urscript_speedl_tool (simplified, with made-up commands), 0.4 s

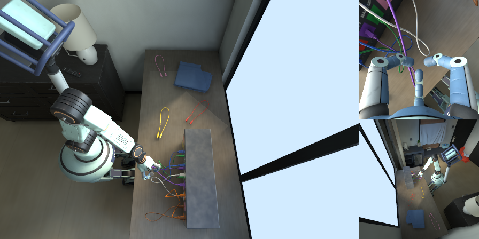R -111 1079 183, 31 91 -28, -95 27 -16, 23, tips 0 -20 133, 17 10 133, -17 10 133. Base. Camera 1208, 4 89 45, 100 -5 0

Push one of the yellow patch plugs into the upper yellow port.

speedl(in_tool([-0.218, -0.002, -0.026, -0.37, 0.20, -0.30]), a=5)
rq_move(213)
set_thumb([0.000, 0.000, 0.000])
set_index([0.000, 0.000, 0.000])
set_middle([0.000, 0.000, 0.000])
set_base([0.000, 0.000, 0.000])
